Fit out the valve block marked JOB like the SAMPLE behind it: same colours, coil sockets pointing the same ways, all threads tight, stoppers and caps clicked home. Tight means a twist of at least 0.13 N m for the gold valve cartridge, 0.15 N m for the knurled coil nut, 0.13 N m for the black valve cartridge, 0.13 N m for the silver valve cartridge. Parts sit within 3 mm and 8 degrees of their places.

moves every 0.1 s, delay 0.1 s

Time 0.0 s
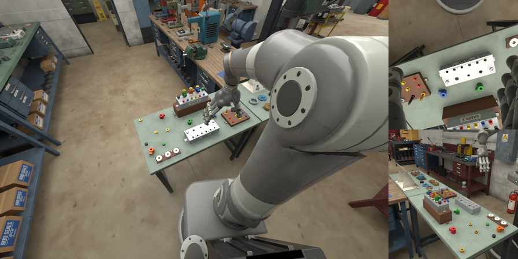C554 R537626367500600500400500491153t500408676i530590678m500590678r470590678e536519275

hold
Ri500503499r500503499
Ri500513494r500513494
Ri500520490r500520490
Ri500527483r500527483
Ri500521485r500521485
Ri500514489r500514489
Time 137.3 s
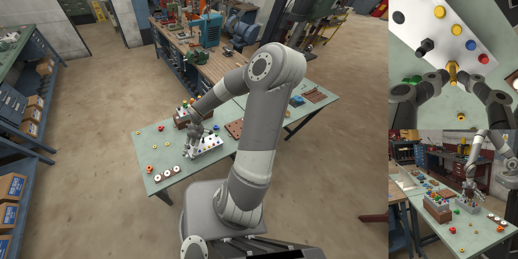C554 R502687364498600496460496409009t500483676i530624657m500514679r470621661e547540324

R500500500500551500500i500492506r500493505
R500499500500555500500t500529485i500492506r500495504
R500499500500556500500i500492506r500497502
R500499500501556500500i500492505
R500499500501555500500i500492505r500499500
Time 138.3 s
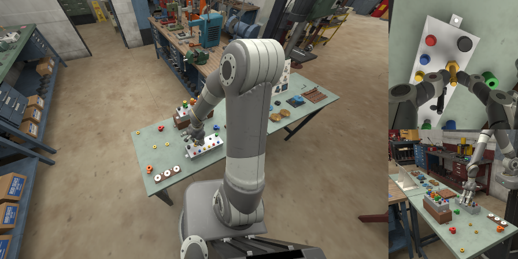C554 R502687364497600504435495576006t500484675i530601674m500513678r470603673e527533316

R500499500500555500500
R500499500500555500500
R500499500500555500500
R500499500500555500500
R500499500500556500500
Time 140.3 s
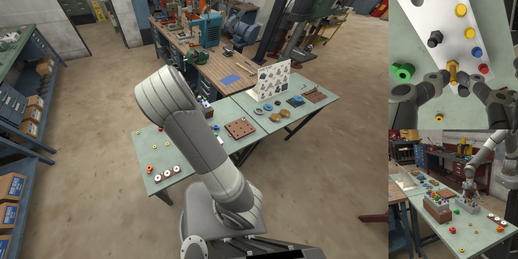C554 R501687364500600495492495400006t500485675i530599675m500513678r470603673e484543304

hold
hold
Rt500521490i500499500m500467482r500504498
R502497499t500507497m500488495r500501499
R502493499t500499500i500501500m500501500r500499500
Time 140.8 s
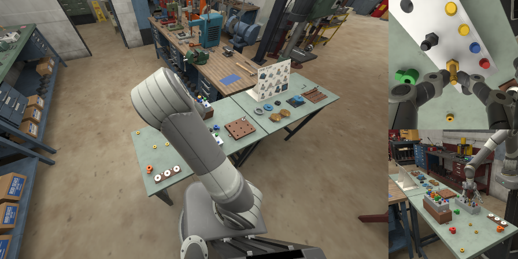C554 R501687364499600496481496402006t500485675i530599675m500513678r470604673e483544304

R502487499500499500500t500498500i500501500m500502500r500499501
R499478497500493500500t500497499m500502499
R495475493500484500500t500497499m500503499
R490483487499471499500t500488500i500512492m500512500r500510493
R486494482499459499500t500481501i500514491m500519501r500515489
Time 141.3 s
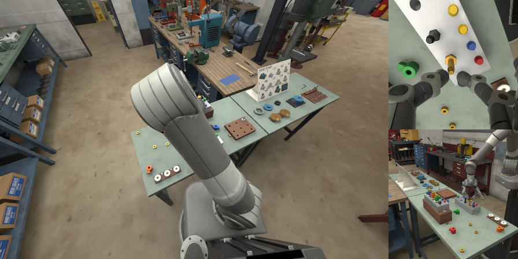C554 R500679363499600497493497400012t500481675i530599675m500516677r470604673e487538298

R484501481500453500500t500484501i500515490r500514490
R483502480500453500500i500515489r500511491
R484503480500453500500i500511491r500507494
R483504480500453500500i500507494r500505495
R484505480499454499500
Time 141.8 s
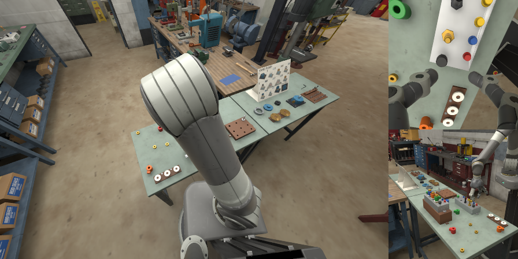C554 R492678352503600498571496430049t500463676i530621660m500535678r470621660e495532292

R484504480500454500500i500502498
R484505480500454500500
R485504480500454500500
R485505480499453500500r500501500
R484505480499453500500
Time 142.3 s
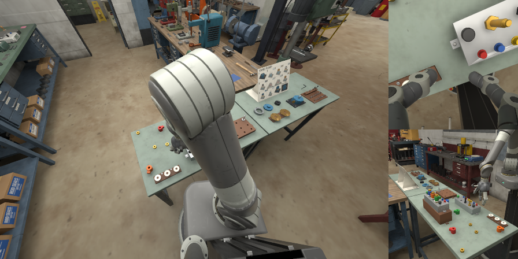C554 R483681341505600501599495513049t500463676i530624657m500535678r470624657e499529289

R484507480500454500500
R484510480500454500500
R485516480499454500500
R486524481499455500500
R488533485500463501500
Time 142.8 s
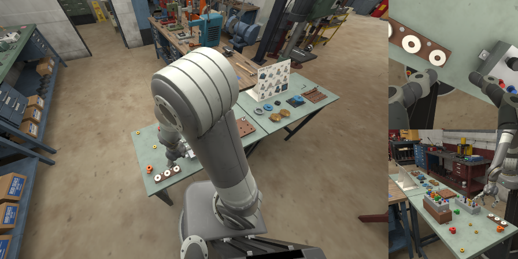C554 R474686330503600504550495586049t500463676i530624657m500535678r470625657e499530290

R491538489500474501500
R495535493499486500500
R498527497500495501500
R500517500500499501500
R501509500
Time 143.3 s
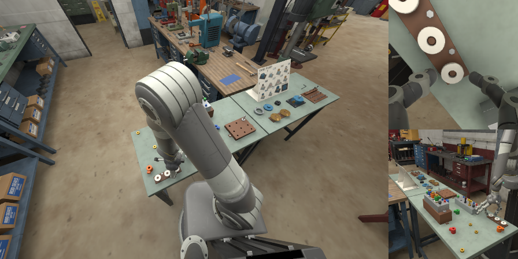C554 R470704325501600505508495600049t500463676i530624657m500535678r470625657e487540301

hold
hold
hold
hold
Rt500505500m500495500
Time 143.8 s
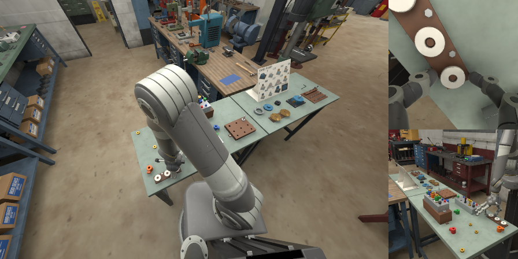C554 R470707325501600504508496600049t500463676i530624657m500535678r470625657e486542303

Rm500494500
Rt500505500m500494500
Rt500505500m500494500
R501500500500499500500t500505500m500494500
Rt500501499m500498499
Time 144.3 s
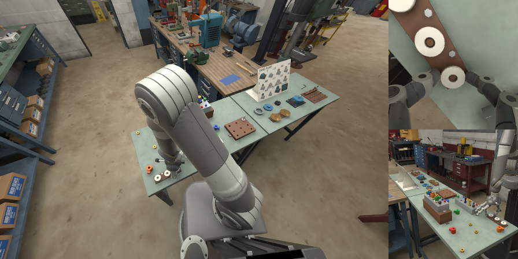C554 R470707325501600504508496600038t500468676i530624657m500529679r470625657e486542303

Rt500505498i500497502m500492497r500498501
R500499500t500509497i500494505m500485495r500494505
R500494500i500492506m500487496r500493506
R500486501i500492506r500492506
R502473502i500492506r500492506
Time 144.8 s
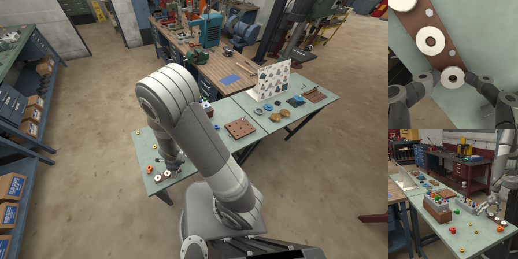C554 R470705325501600504507496600035t500469676i530618662m500527678r470619662e487541302

R505462506t500505499i500492505m500493498r500492506
R513456515500502500500t500506499i500492505m500492498r500492505
R522456526500503500500t500507498i500492505m500490497r500492505
R529464537499504500500t500509498i500494504m500488497r500492505
R534474543499505499500t500510498i500494504m500486496r500492505
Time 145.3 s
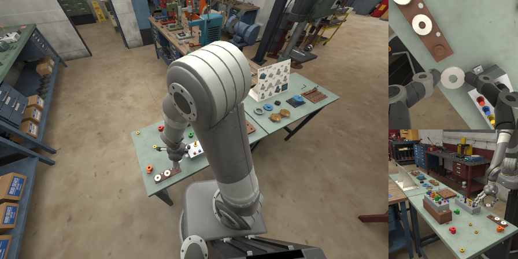C554 R477683334500600505510495599035t500469676i530606670m500527678r470606670e504528293

R537481547500506499500t500511497i500493504m500484495r500492504
R537485547500506499500t500511497i500493504m500482495r500495502
R535491543500505499500t500509497i500493503m500485495r500497501
R531498538500504499500t500508498i500495502m500487496r500496501
R522509527501503500500t500509497m500485495r500497501
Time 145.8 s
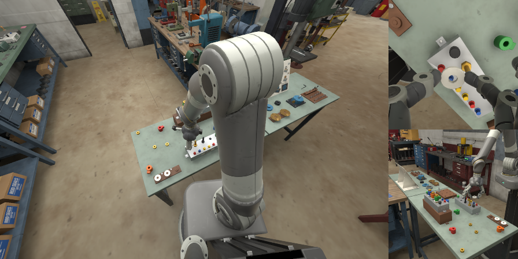C554 R496675358501600504520496598034t500469676i530596675m500527678r470597675e516527298

R513516516501502500500t500506498i500499501m500491497
R506515507t500507498m500489497
R501509502t500506499m500491498
Rt500505499m500492498
R500501499i500501499r500501500
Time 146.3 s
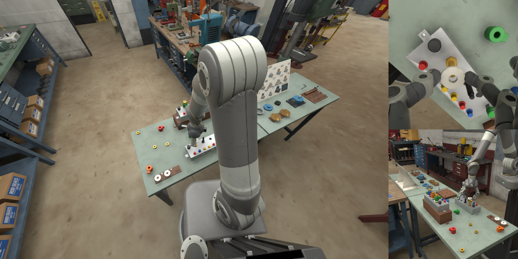C554 R502681364501600504523496597035t500469676i530594677m500527678r470595676e515531307

Ri500502499m500492498r500502499
Ri500503499
hold
R499500500
R499502501
R499504501
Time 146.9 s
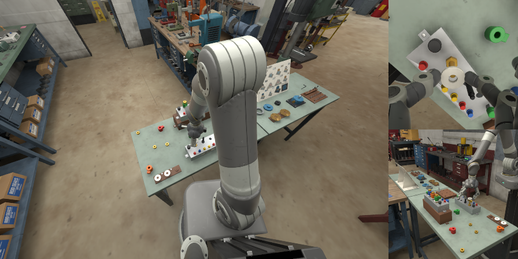C554 R501681364501600505522495597035t500469676i530597675m500527678r470596675e515531307

R499505500
R500505499
R500505500
R500505500
R500505500
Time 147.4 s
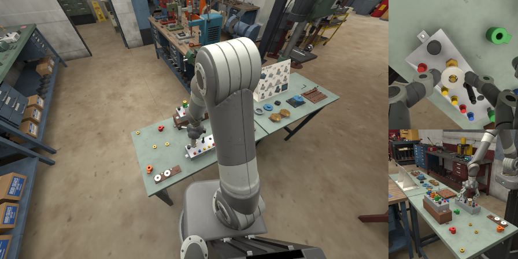C554 R501684364501600504522495597035t500469676i530597675m500527678r470596675e514532309

R500505500
R500505500
R500505500
R500505500
R500505500
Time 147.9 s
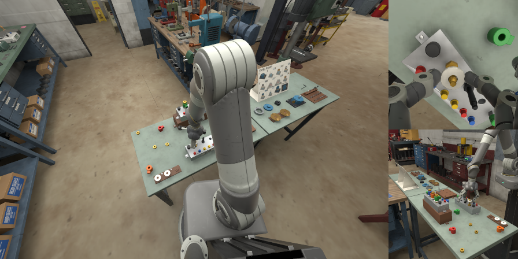C554 R501687364501600504522495597035t500469676i530597675m500527678r470596675e513533311

R500505500
R501505500
R501505500
R500505500
R500505500
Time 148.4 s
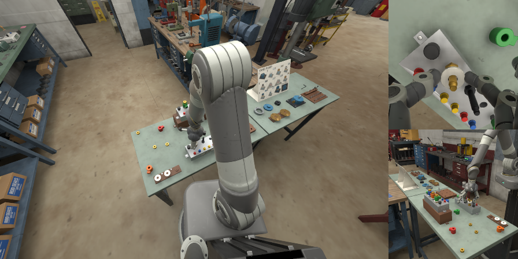C554 R501690364501600504522495597035t500469676i530597675m500527678r470596675e513535313

R500505500
R500505500
R500505500
R500505500
R500505500
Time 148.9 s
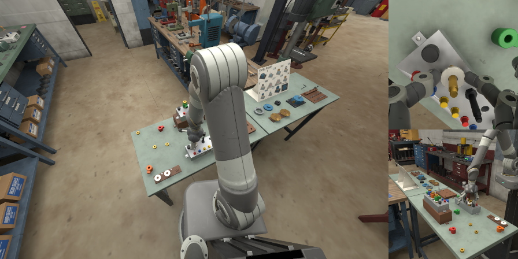C554 R501693364501600504522495597035t500469676i530597675m500527678r470596675e512536315

R500505500
hold
hold
Rr500501500
hold
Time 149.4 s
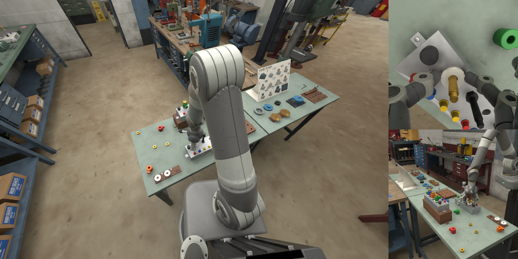C554 R501694364501600504523495597035t500469676i530597675m500527678r470596675e511538317

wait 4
Rt500503499m500495499
R500498500t500501500m500499500
R500493500t500499500m500501500
R500487500t500498500m500502500
R500475502500496500500t500496500m500503500
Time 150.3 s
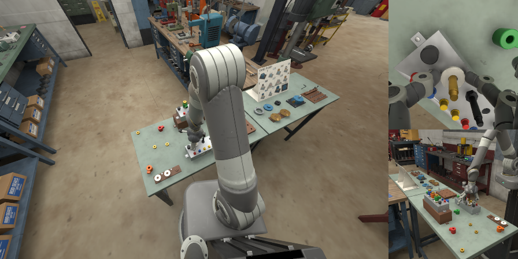C554 R501693364501600505522495597037t500468676i530597675m500528678r470598675e512537316

R499464506499490500500t500495500i500503498m500506500r500503498
R496464514499475500500i500515491r500515492
R494471522500460499500t500498500i500517490r500519488
R493480527500454499500i500516490r500518488
R492487527499453500500i500514490r500513490
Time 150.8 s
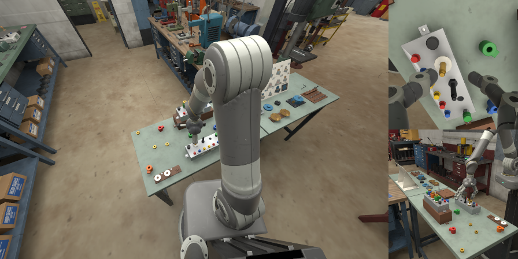C554 R499677370500600505485495599048t500463676i530609669m500534678r470610668e519530308

R493491527499452500500i500510492
R493493527500452500500r500505496
R492503527500452500500i500503497
R492515527500452500500
R494530523500461501500
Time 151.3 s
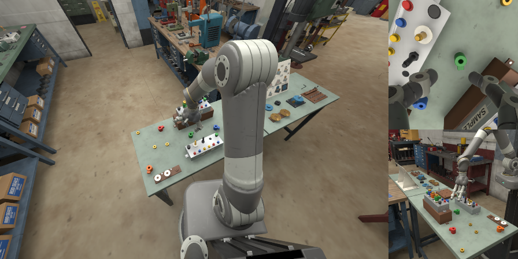C553 R495673385497600502412496547049t500463676i530624658m500535678r470625657e526535318

R496541516500473501500
R498540508501484500500
R499533503501493500500
R500522500
R500512500
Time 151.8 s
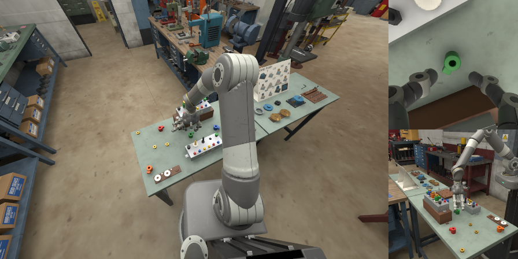C554 R493692392496600499400496502049t500463676i530624657m500535678r470625657e527549335

R500504500
hold
R500500499
hold
Rt500501500m500499500
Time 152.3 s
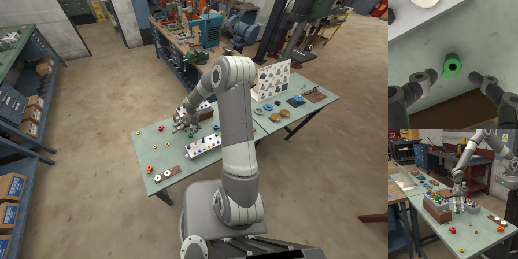C554 R493695392496600500400496502049t500463676i530624657m500535678r470624657e526550336

R500504500
R500509500
R500515500
R499520500
R500518500
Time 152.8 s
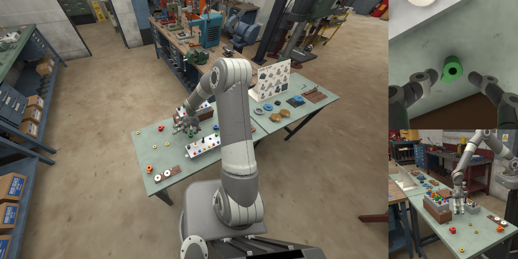C554 R493700392496600500400496502047t500464676i530624657m500534678r470625657e526553338

R500511500
R500504499
hold
hold
hold
R501500500500499500500t500505500m500494500
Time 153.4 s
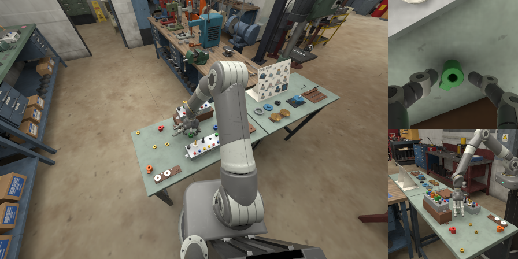C554 R493704392496600500400496502047t500464676i530624657m500534678r470624657e525556341

hold
R500500501t500505500m500494500
Rt500505500m500494500
R500500500t500505500m500494500
R500500499500499500500t500502500m500494500
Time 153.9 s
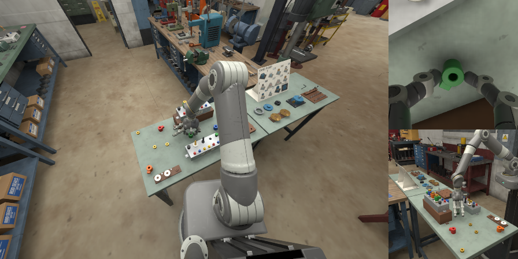C554 R493704392496600500400496502034t500470676i530624657m500526679r470624657e525556341

Rt500503499m500494498
R500500500t500509497i500494505m500486495r500497503
R501495500t500515495i500493506m500478491r500493506
R501488500t500516495i500492506m500477491r500491508
R500474499500502501500t500517495i500492506m500476491r500492506
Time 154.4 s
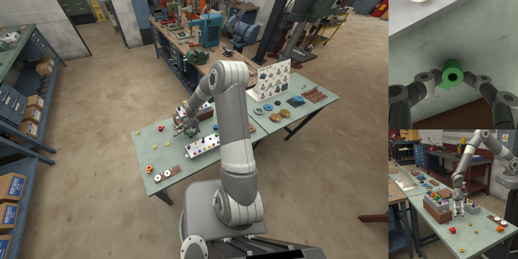C554 R493703392496600500400496501030t500471676i530619662m500524678r470620661e525556340

R500462498500504500500t500516495i500492506r500491506
R502451495500511500500i500492505r500494504
R503447490500519500500i500492505
R505451485500531500500i500492505r500502499
R506460480499541500500i500492505
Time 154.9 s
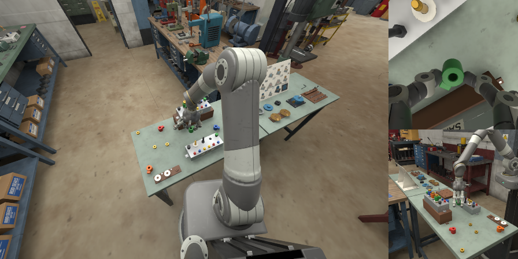C554 R494679389496600502403495524029t500472676i530607670m500524678r470605672e527542327

R506473478499546500500i500492504
R506485478499547500500i500493504
R507493477499547500500i500494503
R508496477499547500500
R508498477499547500500
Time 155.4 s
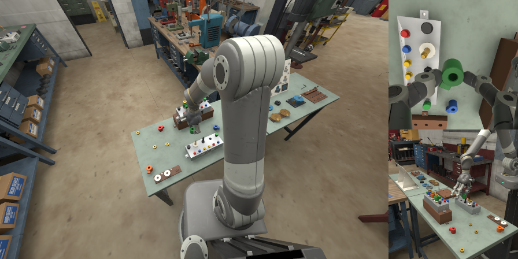C554 R498669377498600504457495590029t500472676i530596676m500524678r470607671e523530309

R507499478500546500500
R506501480500543500500
R506502482499538499500
R504506486499530499500
R503509490500522500500
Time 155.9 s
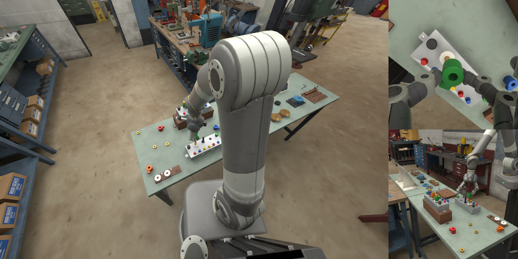C554 R501669366502600504536496593029t500472676i530595676m500524678r470608671e520527300

R502509494500512500500
R501506498
hold
hold
hold
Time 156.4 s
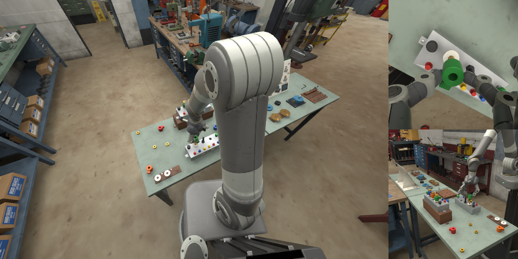C554 R502673364502600504550496586029t500472676i530595676m500524678r470608671e518527301

R500500500
R501502500
R501504499
R501504499
R500504499
R500505500
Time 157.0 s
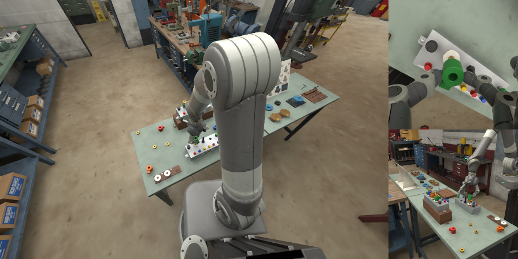C554 R502675364502600504550496587029t500472676i530595676m500524678r470608671e517528302

R500505500
R500504500
R500504500
R500504500
R500505500
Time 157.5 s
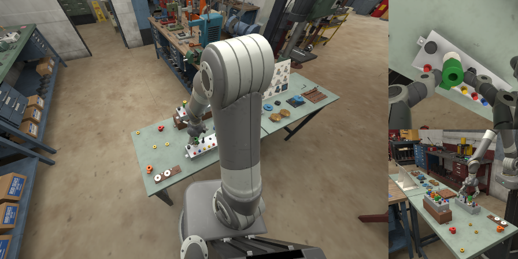C554 R502678364502600504550496587029t500472676i530595676m500524678r470608671e516529304

R500505500
R500504500
R500504501
R500504500
R500504500
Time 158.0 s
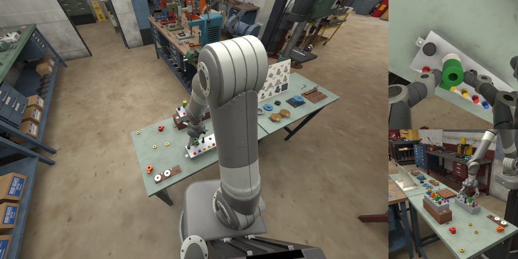C554 R502680364502600504550496587029t500472676i530595676m500524678r470608671e515530306

R500505500
R500505500
R500504500
R500504500
R500504500
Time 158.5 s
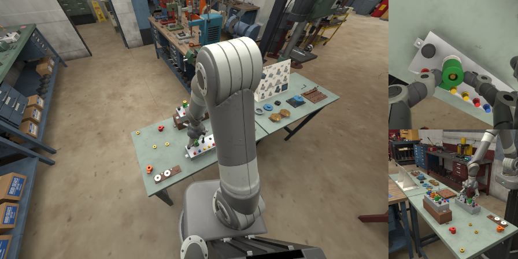C554 R502683364502600504550496587029t500472676i530595676m500524678r470608671e515532308

R500505500
R500505500
R500504500
R500504500
hold
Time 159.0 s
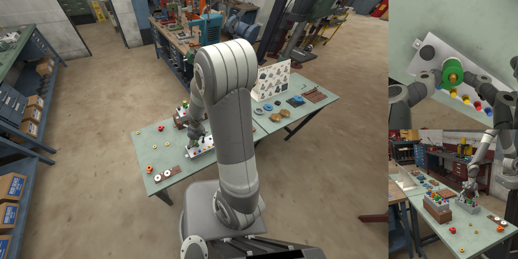C554 R502686364502600504550496587029t500472676i530595676m500524678r470608671e514533310

hold
R501500500497500502500t500512496m500482494
R501500501495500503500t500504499m500494498
R501499501496500502500t500499500m500501500
Rt500498500m500502500
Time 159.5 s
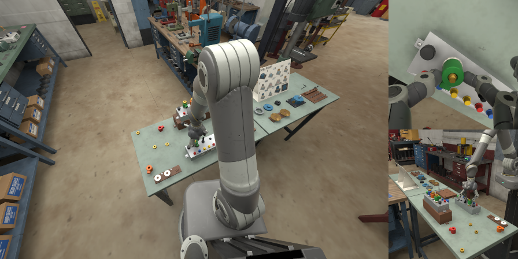C554 R502686364500600499550501587031t500471676i530595676m500525678r470608671e515534312

R500499500t500497500m500503500
R500498500t500496500m500504500
R500493500t500495500i500514492m500506500r500508494
R498489500500498500500t500497500i500517491r500507495
R490486501500488500500t500499500i500517490r500513490
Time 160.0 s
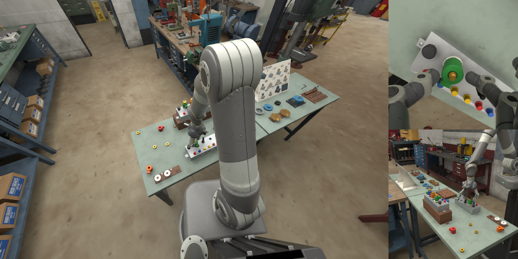C554 R502684364499600499550502587042t500466676i530602673m500531678r470610669e516533312

R480487504500476500500i500516489
R469496506500463500500i500512491r500506495
R462506506500454500500i500509492r500505495
R459512507500450500500r500505496
R458513507500450500500i500503497
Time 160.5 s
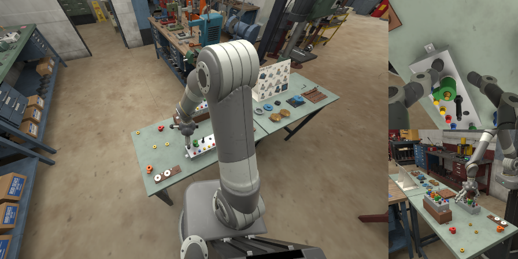C554 R487682366500600499488501599045t500465676i530621660m500533678r470621660e515534313

R459513506500451500500i500505496
R459513507500451500500
R459513507500450501500
R460513507500451501500i500501499
R463512506501455501500
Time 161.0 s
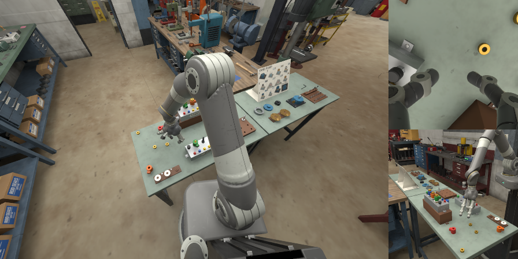C554 R464690370502600499411502546045t500465676i530625657m500533678r470625657e509544324

R467511505501460501500
R473508504500467500500
R480506504500475500500
R488504502501485501500
R494502501501493501500
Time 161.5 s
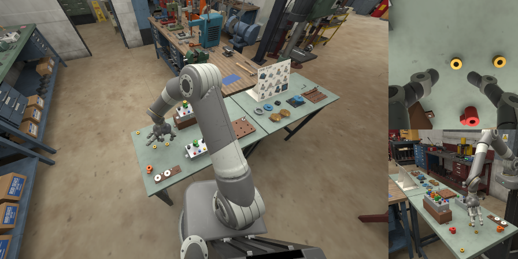C554 R449694373502600500401502484045t500465676i530624657m500533678r470625657e504554332

R498500500500497501500
hold
R500500500
hold
R500501500t500504500m500496500
R500505500t500504499i500499501m500494498r500499501
